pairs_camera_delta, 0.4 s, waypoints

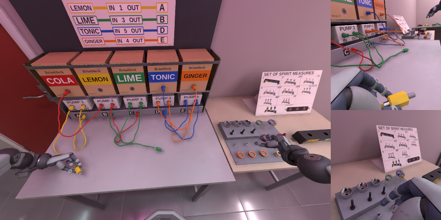R 406 131 517, -37 17 91, 82 -40 41, 17, tips 13 18 104, 13 60 106, 5 36 62, -8 34 55. L -420 276 574, 63 74 23, -60 65 -46, 5, tips 13 -26 105, 13 -52 106, 6 -36 54, -8 -34 48. Base. Head 0 45. Camera 649, 0 -71 -71

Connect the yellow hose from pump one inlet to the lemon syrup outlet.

R: position x=+1 y=+0 z=+0 rotation rx=+0.1 ry=-0.2 rz=+0.2 thumb thumb_x=+0 thumb_y=+0 thumb_z=+0 index index_x=+0 index_y=+0 index_z=+0 middle middle_x=+0 middle_y=+0 middle_z=+0 ring ring_x=+0 ring_y=+0 ring_z=+0 | L: position x=+0 y=-6 z=-4 rotation rx=-1.3 ry=-1.2 rz=+0.5 grip=-5 thumb thumb_x=+1 thumb_y=-12 thumb_z=-4 index index_x=+2 index_y=+13 index_z=-4 middle middle_x=+0 middle_y=-1 middle_z=-1 ring ring_x=+0 ring_y=-1 ring_z=-1 | base forward=+0 left=+0 turn_left=+0.0 | head pan=+0.2 tilt=-0.1
